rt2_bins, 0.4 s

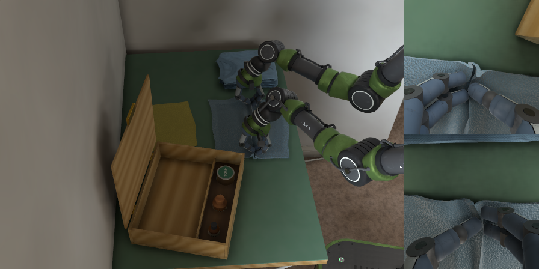R 585 -409 18, 0 0 -100, -94 -35 0, 0, tips 0 2 140, 12 18 146, -12 21 145. L 533 -191 19, 0 0 -100, 97 25 0, 0, tips 0 5 141, 12 -14 145, -12 -10 145. Base. Camera 469 928 1349, 14 -65 -75, -98 -19 -1

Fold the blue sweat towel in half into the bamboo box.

0 130 130 146 128 128 128 255 128 128 128 128 128 128 128 128 128 130 128 146 128 128 128 255 128 127 128 128 129 128 128 129 128 128 128 128
